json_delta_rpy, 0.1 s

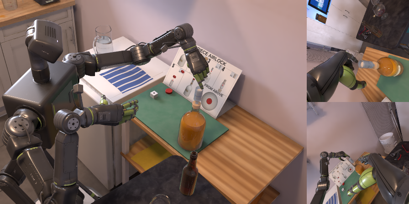R 366 -58 495, -7 95 -32, 100 7 -1, 96, tips 15 -12 123, 21 106 124, 4 106 125, -13 107 122, -28 104 102. L 594 307 383, 30 20 -93, -53 85 1, 45, tips 15 -5 124, 15 -88 126, 6 -43 74, -10 -40 66, -22 -39 60. Base. Camera 695 -887 1266, -18 73 -66, 96 29 5

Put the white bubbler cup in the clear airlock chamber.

{"left": {"position": {"x": -2.3, "y": 3.6, "z": -2.8}, "grip": 0.48}}
